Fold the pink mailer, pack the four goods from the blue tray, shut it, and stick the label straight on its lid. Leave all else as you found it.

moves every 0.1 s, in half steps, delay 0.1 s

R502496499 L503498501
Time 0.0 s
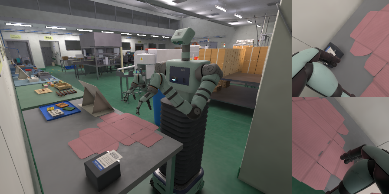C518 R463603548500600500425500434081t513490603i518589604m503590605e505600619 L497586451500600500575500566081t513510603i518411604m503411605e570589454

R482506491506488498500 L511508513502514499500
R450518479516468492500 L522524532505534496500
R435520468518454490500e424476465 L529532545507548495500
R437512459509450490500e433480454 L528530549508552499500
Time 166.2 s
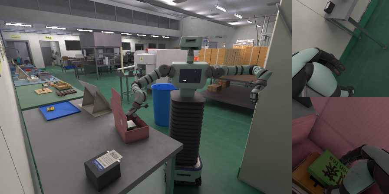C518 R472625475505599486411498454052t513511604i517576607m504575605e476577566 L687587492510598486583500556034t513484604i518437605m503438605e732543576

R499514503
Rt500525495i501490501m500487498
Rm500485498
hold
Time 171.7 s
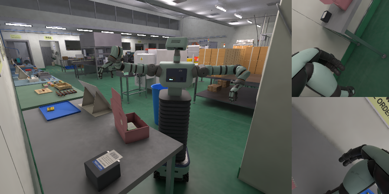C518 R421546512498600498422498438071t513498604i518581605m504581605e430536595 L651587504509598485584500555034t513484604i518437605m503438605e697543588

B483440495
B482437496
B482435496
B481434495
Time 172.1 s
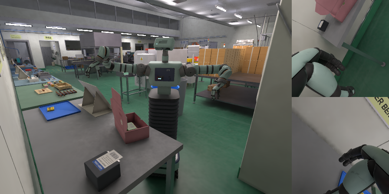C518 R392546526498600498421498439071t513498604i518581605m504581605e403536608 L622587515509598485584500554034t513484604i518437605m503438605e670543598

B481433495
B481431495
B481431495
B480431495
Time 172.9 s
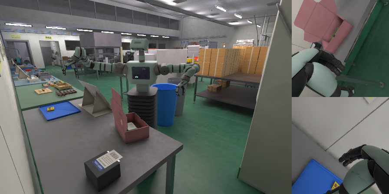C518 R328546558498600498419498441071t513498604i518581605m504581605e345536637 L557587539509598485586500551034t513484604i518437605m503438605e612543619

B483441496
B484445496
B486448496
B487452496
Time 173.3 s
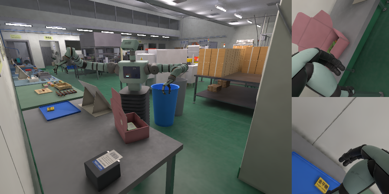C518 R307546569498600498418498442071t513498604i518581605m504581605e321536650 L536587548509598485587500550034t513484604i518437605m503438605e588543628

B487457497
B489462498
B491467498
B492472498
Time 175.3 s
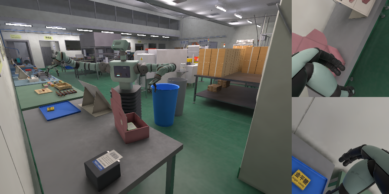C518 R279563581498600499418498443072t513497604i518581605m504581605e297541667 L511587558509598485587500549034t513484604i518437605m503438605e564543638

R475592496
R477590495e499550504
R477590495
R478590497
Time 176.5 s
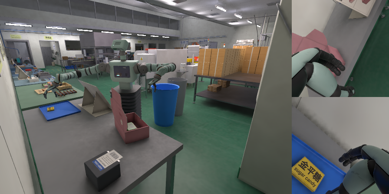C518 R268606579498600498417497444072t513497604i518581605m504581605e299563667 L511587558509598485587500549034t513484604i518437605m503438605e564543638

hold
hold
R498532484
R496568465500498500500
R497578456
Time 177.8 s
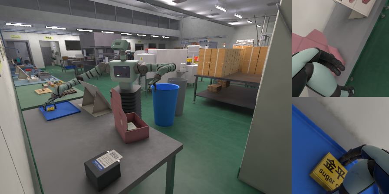C518 R267633569498600499418497443072t512497604i518581605m504581605e307578654 L511587559509598485587500549034t513484604i518437605m503438605e564543638

R501500502
Rt500504500i500496500m500497500
Rt501506500i500494500m500495500
Rt501507500i500494500m500495500
Rt501508500i500494500m500495500
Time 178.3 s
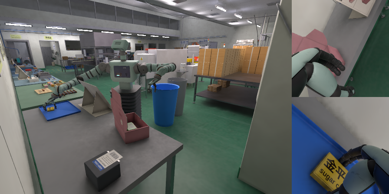C518 R267633569498600499418498443065t512499604i518576605m504577605e307578654 L512587559509598485587500549034t513484604i518437605m503438605e564543638

Rt500507500i500494500m500495500
Rt500507500i500494500m500495500
Rt500508500i500494500m500495500
Rt500507501i500495500m500495500
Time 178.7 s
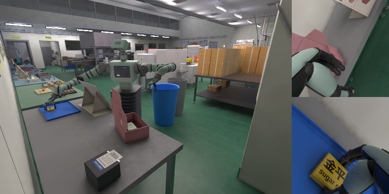C518 R267633569498600499418498443055t512503604i518570605m504572605e307578654 L512587558509598485587500549034t513484604i518437605m503438605e564543638

Rt500502501i500500501m500495500
Ri500501500m500495500
Rt501507500i500496500m500499500
Rt501518499i500489499m500496499
Rt502528496i500484497m500493498
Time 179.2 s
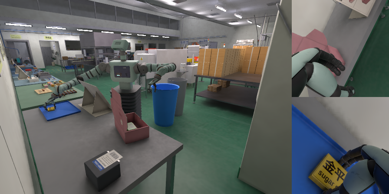C518 R267633569498600499418498443051t512504604i518568606m504568605e306578654 L512587558509598485587500549034t513484604i518437605m503438605e564543638

Rt502530495i500484497m500492498
Rt502530495i499483497m500491498
hold
R499498503
hold
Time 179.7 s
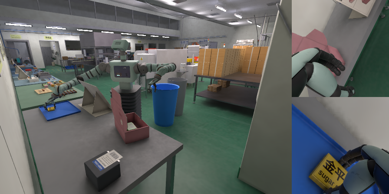C518 R267633569498600499418498443049t513506604i517567605m504568605e306578654 L512587558509598485587500549034t513484604i518437605m503438605e564543638

R498496501
R499494503
R499492503
R501488502
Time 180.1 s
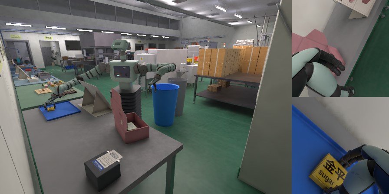C518 R267632569498600499418497443049t513506604i517567605m504568605e306578655 L511587558509598485587500549034t513484604i518437605m503438605e564543638

R501482502
R501466502
R503450501500498500500
R507430502500496500500
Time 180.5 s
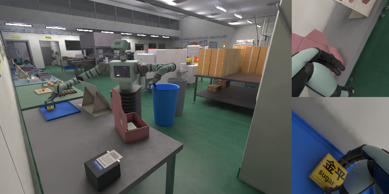C518 R267626569497600498418497443049t513506604i517567605m504568605e305576656 L511587558509598485587500549034t513484604i518437605m503438605e564543638

R513416502500492500500
R518410502500490500500
R520406503500490500500
R526406501501486497500
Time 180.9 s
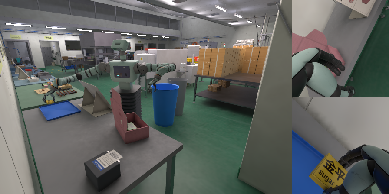C518 R270609569497600498421497438049t513506604i517567605m504568605e301568659 L511587558509598485587500549034t513484604i518437605m503438605e564543638

R535408498501484497500
R547412494500482500500
R555414493500478500500
R559414492501476497500
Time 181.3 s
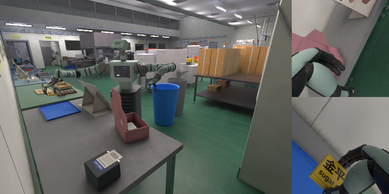C518 R278590568497600498430497429049t513506604i517567605m504568605e299560659 L511587558509598485587500549034t513484604i518437605m503438605e564543638

R561414491501476497500
R561416491500478500500
R562420491500478500500
R573430489499474498500t501529495
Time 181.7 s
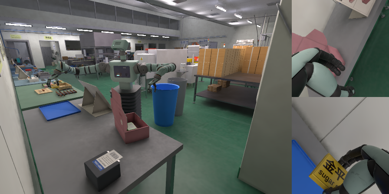C518 R292572566498600498443497418049t513506604i517567605m504568605e299553655 L511587558509598485587500549034t513484604i518437605m503438605e564543638

R583442488499472498500
R586448486502472499500
R585448487501474497500
R576454488499476498500
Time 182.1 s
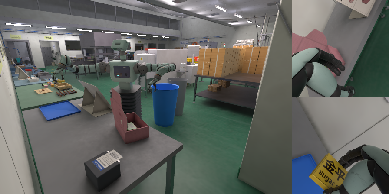C518 R310560562498600498462498408049t512506604i517567605m504568605e301548648 L511587558509598485587500549034t513484604i518437605m503438605e564543638

R561462491500480500500
R535476498
R511490502499496498500
R499496503
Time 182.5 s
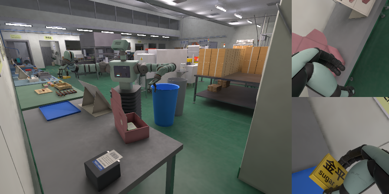C518 R321553560499600498473498404049t512506604i517567605m504568605e302546644 L512587558509598485587500549034t513484604i518437605m503438605e564543638

hold
hold
B500503498
B501508495
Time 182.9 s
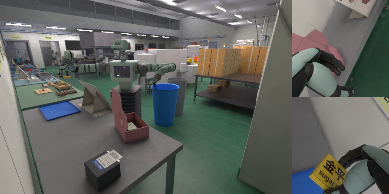C518 R320553560499600498473498404049t512506604i517567605m504568605e303546644 L511587558509598485587500549034t513484604i518437605m503438605e564543638

B502513492
B502518489
B503524486
B504529483
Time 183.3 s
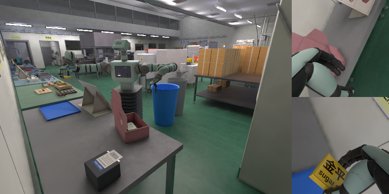C518 R324554562499600498469498405049t512506604i517567605m504568605e309546646 L515587553508598484589500545034t513484604i518437605m503438605e570543631

B504534480
B505538477
B506543474
B506547471
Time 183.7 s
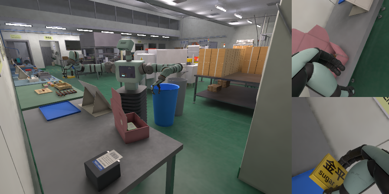C518 R332553564499600498463497407049t512506604i517567605m504568605e324546649 L522587542507598484592500539034t513484604i518437605m503438605e583543616

B507551469
B508555467
B508558465
B509561463
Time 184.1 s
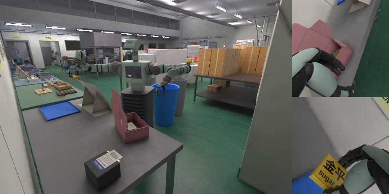C518 R345553567499600498453498412049t512506604i517567605m504568605e345546652 L531587525505598483596500529034t513484604i518437605m503438605e599543592

B510564462
B510566460
B510568459
B510569458
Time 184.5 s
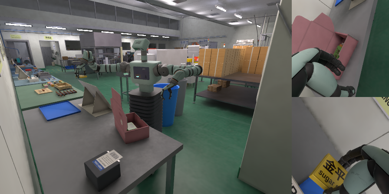C518 R360553567498600498443498418049t512506604i517567605m504568605e370546652 L540587503503598483598500517034t513484604i518437605m503438605e615543562

B510571457
B511571457
B511571457
B511572457
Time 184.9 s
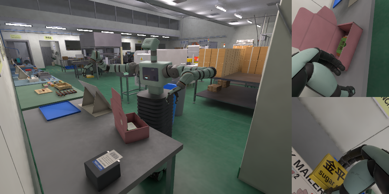C518 R376553567498600498432497426049t512506604i517567605m504568605e398546649 L546587479501598482600500504034t513484604i518437605m503438605e629543526

B511571457
B510570457
B510569458
B510567460
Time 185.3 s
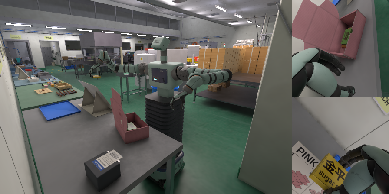C518 R392553564498600499423497436049t512506604i517567605m504568605e424546643 L549587454498598483600500491034t513484604i518437605m503438605e637543490

B510565461
B509562462
B508559464
B508556466
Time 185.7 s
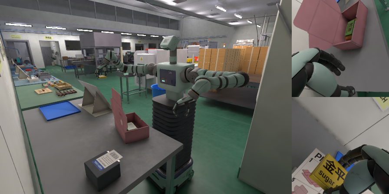C518 R406553559498600499416498445049t512506604i517567605m504568605e447546634 L549587432496598483598500479034t513484604i518437605m503438605e640543458

B508553468
B507549471
B506545473
B505541475
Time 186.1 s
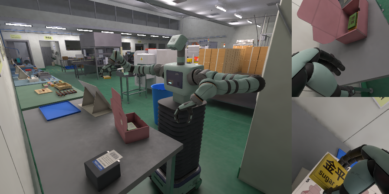C518 R416553554498600499412498453049t512506604i517567605m504568605e464546625 L546587414495598483595500470034t513484604i518437605m503438605e640543431

B505536478
B504531481
B503526485
B503521488
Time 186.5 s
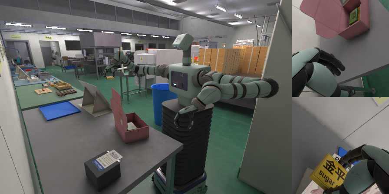C518 R422553551498600499409498458049t512506604i517567605m504568605e475546619 L544587404494598484594500465034t513484604i518437605m503438605e639543415

B502515491
B501510494
B501505497
hold
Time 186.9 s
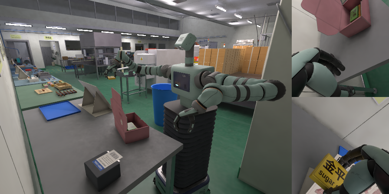C518 R425553549498600499408498461049t512506604i517567605m504568605e478546616 L543587399494598484593500463034t513484604i518437605m503438605e638543409

hold
hold
hold
hold
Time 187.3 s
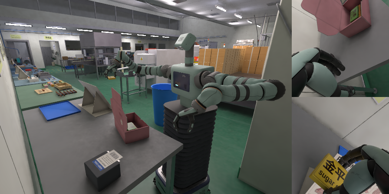C518 R424553550498600499408498461049t512506604i517567605m504568605e478546616 L543587400494598484593500462034t513484604i518437605m503438605e638543409

R532518470
R560540441500498500500
R567544432
R567544432500498500500
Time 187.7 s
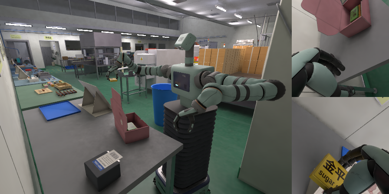C518 R432559541497600500408497460049t512506604i517567605m504568605e477548614 L543587400494598484593500463034t513484604i518437605m503438605e638543409

R567546432500496500500e485526463
R569546431e483530453
R568546434497498499500
R565546432497496499500
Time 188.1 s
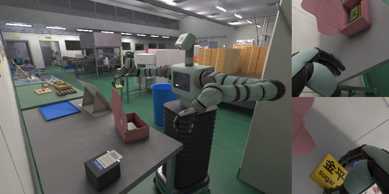C518 R447570525497600500409497459049t512506604i517567605m504568605e474553604 L543587400494598484593500463034t513484604i518437605m503438605e638543409

R555550427
R545556424
R541558424500498500500
R539558425500496500500e502548423
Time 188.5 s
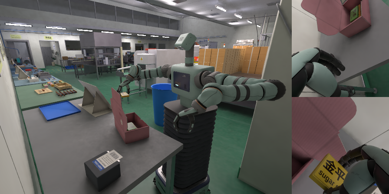C518 R459583508497600499410497457049t512506604i517567605m504568605e471560588 L543587400494598484593500463034t513484604i518437605m503438605e638543409

R541556424
R541556424
R537558425498498501500
R534560428
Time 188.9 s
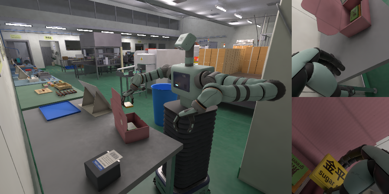C518 R467596490498600500410498456049t512506604i517567605m504568605e474570571 L543587399494598484593500463034t513484604i518437605m503438605e638543409

R527562433498498501500
R520566442
R511572464
R502574487
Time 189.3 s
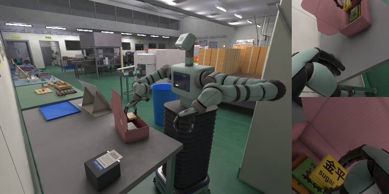C518 R473611476497600500411497455049t512506604i517567605m504568605e480578560 L543587399494598484593500463034t513484604i518437605m503438605e638543409

R497556499
R498536505
R499516504
hold
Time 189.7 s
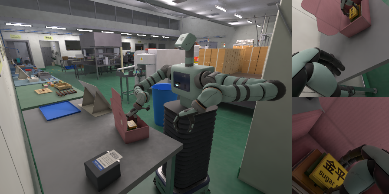C518 R472623475497600499411497455049t512506604i517567605m504568605e482582560 L543587400494598484593500463034t513484604i518437605m503438605e638543409

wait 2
R499500504t502522497i500486498m500493499
Rt501507500i500495500m500498500
Rt500499500i500501500m500501500
R501500502t500499500i500501500m500501500
Rt500499500i500502500m500502500
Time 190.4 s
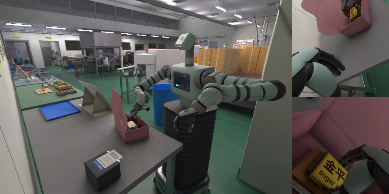C518 R472623474497600499411497455054t512503604i518570606m504570605e482582560 L543587400493598484593500463034t513484604i518437605m503438605e638543409

Rt500498500i500502500m500502500
Rt500496500i500507500m500506500
Rt500494500i500511500m500510500
Rt501497500i500511499m500511500
Ri500504499
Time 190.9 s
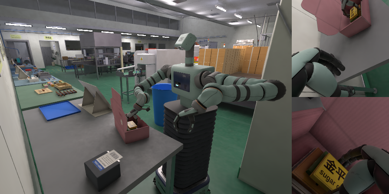C518 R472623474497600499411497455068t512498604i518580605m504579605e482582560 L543587399494598484593500463034t513484604i518437605m503438605e638543409

R501492504t501501500i500499500m500501500
R499466504m500498500
R500438506t500501500m500497500
R504420511494500508500
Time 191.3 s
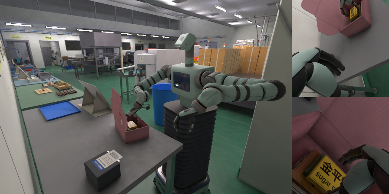C518 R472616475497600499411497455067t513499604i518579605m504580605e480580560 L543587399494598484593500463034t513484604i518437605m503438605e638543409

R508412516490500519500e484472508
R511414519488500526500e484474510
R513422519487500528500
R508452512490500519500
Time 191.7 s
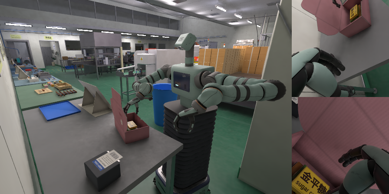C518 R474597478478597488414475456066t513500604i518579605m504579605e477575563 L543587400493598484593500462034t513484604i518437605m503438605e638543409

R502482506
hold
R501498502
R501494502499500504500t500498500i500502500m500502500 L497496503501498504500t500503500i500497500m500496500
